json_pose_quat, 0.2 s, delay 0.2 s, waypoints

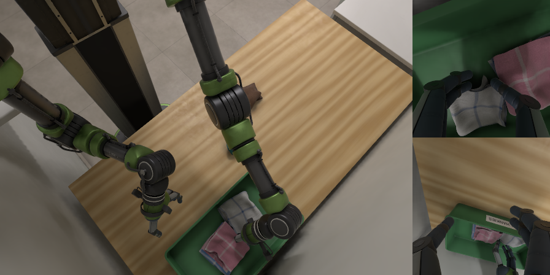R 467 -129 914, 27 -1 -96, -46 87 -14, 100, tips 0 -58 146, 12 58 146, -12 58 146. L 677 59 816, 7 0 -100, -28 -96 -2, 32, tips 0 25 145, 12 -23 146, -12 -24 147. Base. Camera 561 -53 1750, -26 20 -94, 60 80 1
{"right": {"position": [0.467, -0.129, 0.914], "rotation": [0.133, -0.248, 0.959, -0.038], "gripper": 0.100, "thumb": [0.000, -0.058, 0.146], "index": [0.012, 0.058, 0.146], "middle": [-0.012, 0.058, 0.146]}, "left": {"position": [0.677, 0.059, 0.816], "rotation": [0.004, -0.990, 0.140, -0.035], "gripper": 0.032, "thumb": [0.000, 0.025, 0.145], "index": [0.012, -0.023, 0.146], "middle": [-0.012, -0.024, 0.147]}, "base": [0.000, 0.000, 0.000]}

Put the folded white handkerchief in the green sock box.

{"right": {"rotation": [0.134, -0.248, 0.959, -0.040], "thumb": [0.000, -0.059, 0.146], "middle": [-0.012, 0.059, 0.147]}, "left": {"position": [0.677, 0.062, 0.829], "rotation": [0.005, -0.990, 0.136, -0.035], "gripper": 0.033, "thumb": [0.000, 0.026, 0.145], "index": [0.012, -0.024, 0.147], "middle": [-0.012, -0.025, 0.147]}}
